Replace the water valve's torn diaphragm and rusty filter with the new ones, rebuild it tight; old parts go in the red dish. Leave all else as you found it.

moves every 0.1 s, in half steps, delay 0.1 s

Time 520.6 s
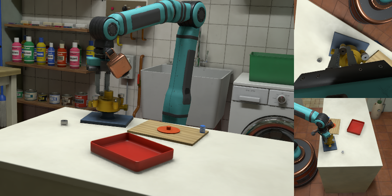C512 R461564570500600500589500545022

R502498501500368500500
R501498502500368500500
R501498502500368500500
R501498502500368500500
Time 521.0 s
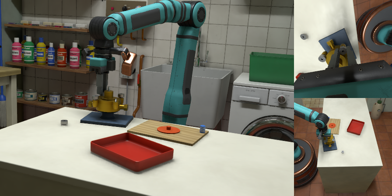C512 R461564570500600499528500596022

R502498502500368500500
R502498502500388500500
R502498501500430500500
hold
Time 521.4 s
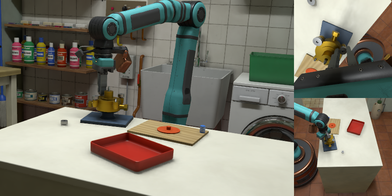C512 R461564570501600500458501591022

hold
hold
R502498501502546501510
R502498501502590501509
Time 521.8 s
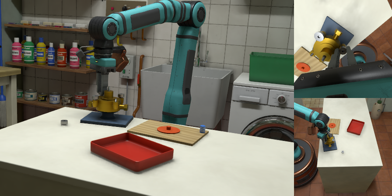C512 R461564570501600500440500580022

R502498501500626500500
R502498501500632500500
R502498502500632500500
R500498502500632500500
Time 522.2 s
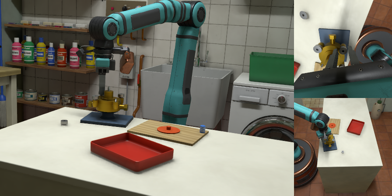C512 R461564570500600500500500600031

R500498502498632500500
R501498502498632501500
R501498502500632500500
R501498501500632500500
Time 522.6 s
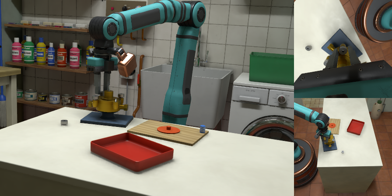C512 R461564570500600500573500569031

R502498501500632500500
R502496501499632502500
R502496502500632502500
R500498502500634502500
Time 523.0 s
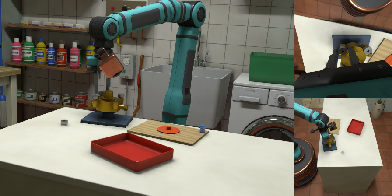C512 R461564570500600500600500494031

R501498502500634500500
R500498500500632500500
R501498502500632500500
R502498501500632500500
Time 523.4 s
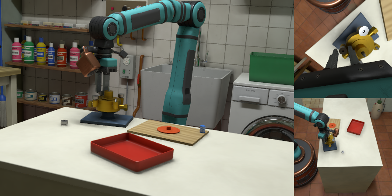C512 R461564570500600500564500423031

R502498501499632502500
R502498501499632502500
R502498502500632502500
R502498502500632500500
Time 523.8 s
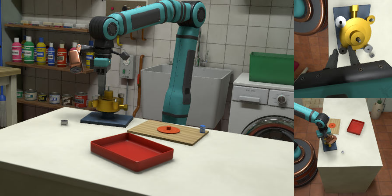C512 R461564570500600500498500400031

R501498502502632499500
R500498500502632499500
R500498500500632500500
R502498501500632500500
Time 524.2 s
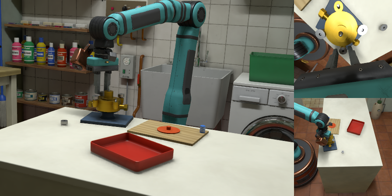C512 R461564570500600500419500441031

R504498502500632500500
R501498502500632500500
R502498500500612500500
R500498502500570500500
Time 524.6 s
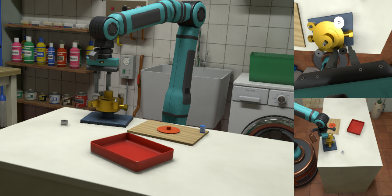C512 R461564570500600500402500518031

hold
hold
hold
R501498502500454500470
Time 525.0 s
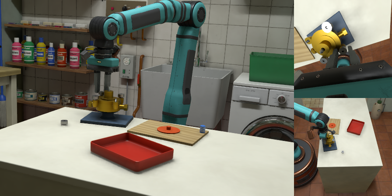C512 R461564570500600500412500547031

R501498502500408500500
R501498502500374500500
R501498502500368500500
R502498500500368500500
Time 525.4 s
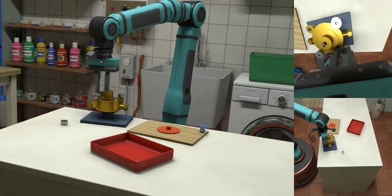C512 R461564570500600500400500506023

R502498500500368500500
R502498501500368500500
R502498501500368500500
R501498501500368500500
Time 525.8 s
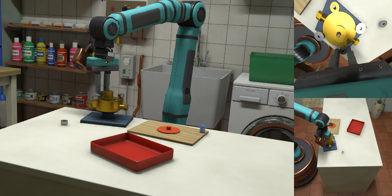C512 R461564570500600500427500431023

R501498502500368500500
R501498502500368500500
R502498502500368500500
R502498500500366500500
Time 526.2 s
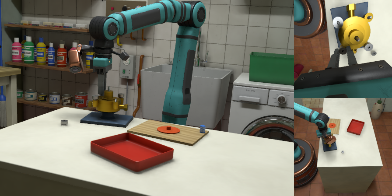C512 R461564570500600500500500400023

R502498500500366500500
R502498501500368500500
R502498501500368500500
R501498501500368500500
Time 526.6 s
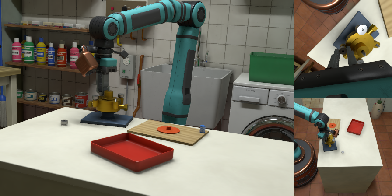C512 R461564570500600500573500432023

R501498502500368500500
R501498502500368500500
R502498502500368500500
R502498500500368500500
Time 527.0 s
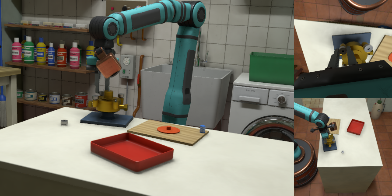C512 R461564570500600500600500506023

R502498501500368500500
R502498501500368500500
R502498501500366500500
R501498502500366500500
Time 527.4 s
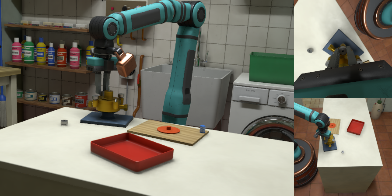C512 R461564570500600500564500577023

R501498502500368500500
R501498502500368500500
R502498502500368500500
R502498500500388500500
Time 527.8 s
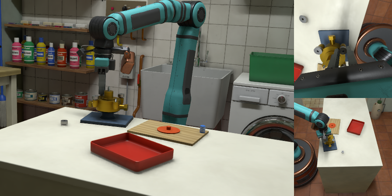C512 R461564570500600500497500600023

R502498501500430500500
hold
hold
hold
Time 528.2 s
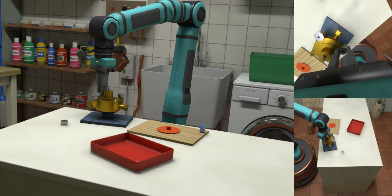C512 R461564570500600500440500580023

R502498501500546500510
R502498501500592500508
R502498501500626500500
R502498501500632500500
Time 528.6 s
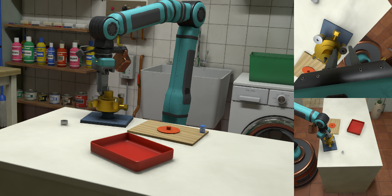C512 R461564570500600500460500592031

R500498502500632500500
R500498502498632500500
R500498502498632500500
R503498501498632501500
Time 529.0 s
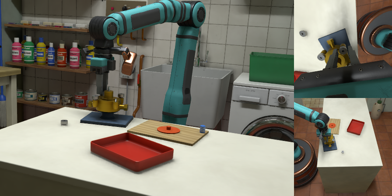C512 R461564570500600500539500592031

R501498502500632500500
R501498501500632500500
R502498501500632500500
R502498501500632500500
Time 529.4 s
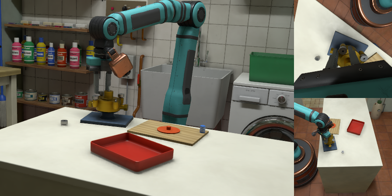C512 R461564570500600500594500534031

R502498502500632500500
R500498502500632502500
R501498502501632502500
R501498502499632503500
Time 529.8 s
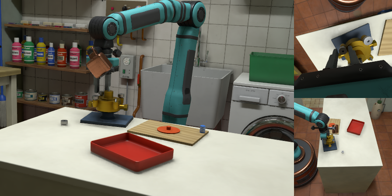C512 R461564570500600500589500455031

R501498502498632501500
R502496501499632502500
R502498501500632500500
R502498501500634500500
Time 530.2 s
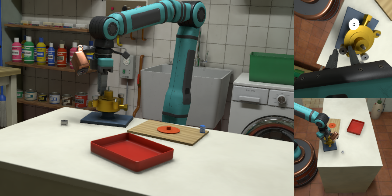C512 R461564570500600500529500404031

R502498500500634500500
R500498502500632500500
R501498502500632500500
R501498502500632500500
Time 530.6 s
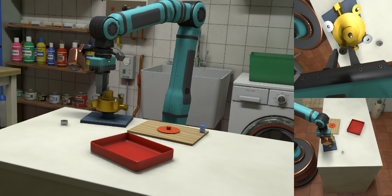C512 R461564570500600500458500409031

R501498501500632500500
R502498501501632498500
R502498501501632498500
R502498500502632500500
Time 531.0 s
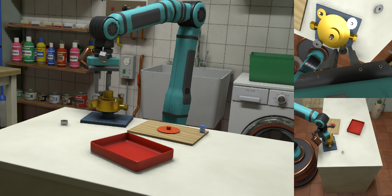C512 R461564570500600500405500468031

R502498500502612500500
R500498502500570500500
hold
hold
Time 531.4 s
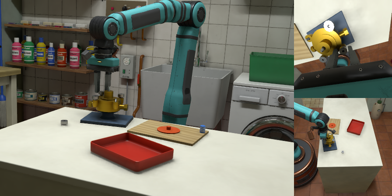C512 R461564570500600500411500545031

hold
R503498501500452500469
R502498499500406500500
R502498499500372500500
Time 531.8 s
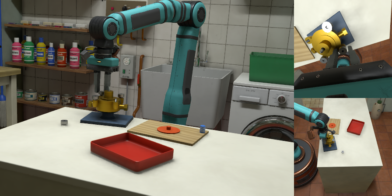C512 R461564570500600500409500542027

R502498500500366500500
R502498500500364500500
R502498500500364500500
R502498501500364500500
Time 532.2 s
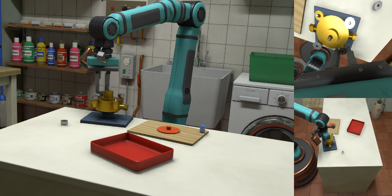C512 R461564570500600500407500465023

R502498501500364500500
R501498501500364500500
R501498502500364500500
R503496501500364500500
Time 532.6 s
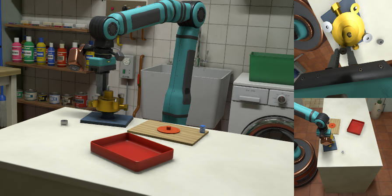C512 R461564570500600500464500407023

R502496500500364500500
R502494500500364500500
R502494501500372500500
R502492501500412500500
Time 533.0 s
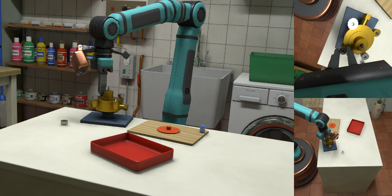C512 R461564570500600500545500411023

R502492501500456500500
hold
hold
hold
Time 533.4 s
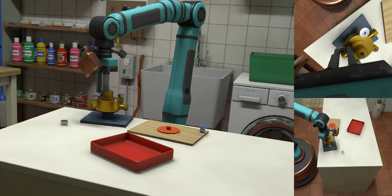C512 R461564570500600500576500435023

R501492502500454500500
R501492502500408500500
R501492502500372500500
R503492501500366500500
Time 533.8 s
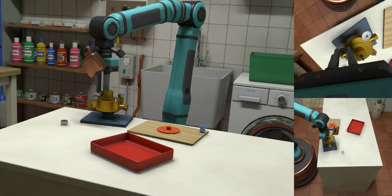C512 R461564570500600500589500455023

R502492501500366500500
R502492500500366500500
R502492500500364500500
R502492501500364500500
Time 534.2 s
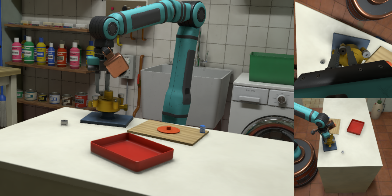C512 R461564570500600500594500534023

R502492501500364500500
R501492501500366500500
R501498502500366500500
R501500502502366499500
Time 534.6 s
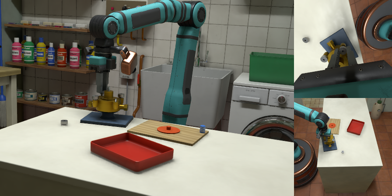C512 R461563570500600499537501593023

R500500502502364500500
R500498502500372500500
R502498500500410500500
hold
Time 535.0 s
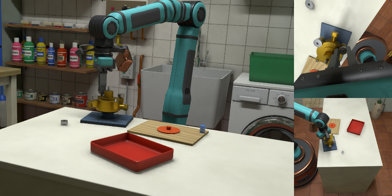C512 R461563570501600500457500590023

R502498501
hold
hold
R502482501500506500500
R499466502500520500500
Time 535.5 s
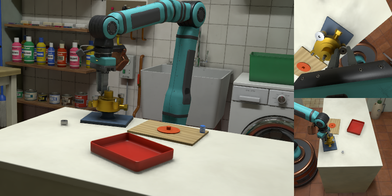C512 R461563570500600500441500580023

R490448507499558502500
R478446514500598500500
R461458524500624500500
R447478530500632500500
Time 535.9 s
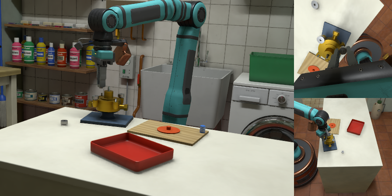C512 R459556571500600500467500594023

R438492536500634500500
R438500538500636500500
R442512537501636502500
R445528533501634502500
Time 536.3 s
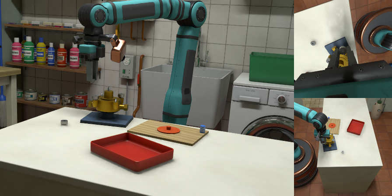C512 R449553576501600500547500588023

R455544527501634502500
R464556520500634500500
R477564515499634502500
R482568512500634502500
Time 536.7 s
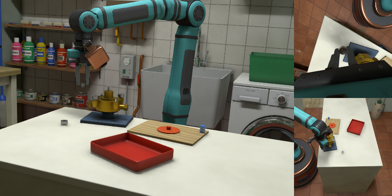C512 R440561581501600500597499525023

R490570510500634502500
R493570505500634502500
R497570503501634502500
R499566503501628502500
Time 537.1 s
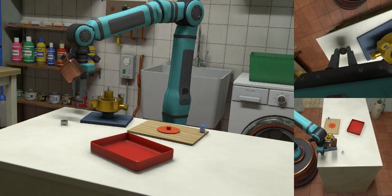C512 R438573583500600500584500445023

R500554503500600500500
R502540501500564500500
R502520501499530502500
hold
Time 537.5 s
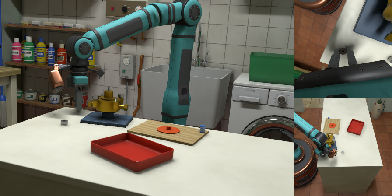C512 R437584583500600500534500406023

hold
hold
R502500501500500500512
hold
